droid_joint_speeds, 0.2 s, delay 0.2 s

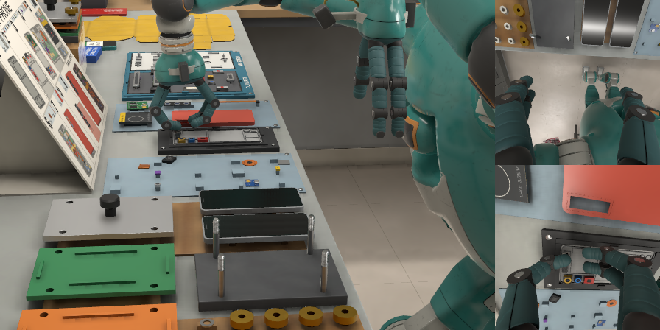R joints 110 73 -70 101 100 -94 -136, 515 -230 13, -9 -1 -100, -98 -17 9, 15, tips 0 -18 134, 12 14 131, -12 14 131. L joints 134 93 -52 135 -44 106 -8, 292 228 200, 0 0 -100, 0 -100 0, 126, tips 0 75 145, 12 -74 147, -12 -74 147. Torso joints 338. Base. Camera 561 1205 526, -10 -92 -38, -99 11 1

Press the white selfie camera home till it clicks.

[0.05, 0.01, 0.05, 0.09, -0.10, 0.08, 0.10, 0.80, 0.000, 0.043, -0.029, 0.000, 0.000, 0.000, 0.000, 0.000, 0.000, 0.01, 0.00, 0.00, 0.00, 0.01, 0.00, 0.01, 0.00, 0.000, 0.000, 0.000, 0.000, 0.000, 0.000, 0.000, 0.000, 0.000, 0.000, 0.000, 0.000, 0.00]
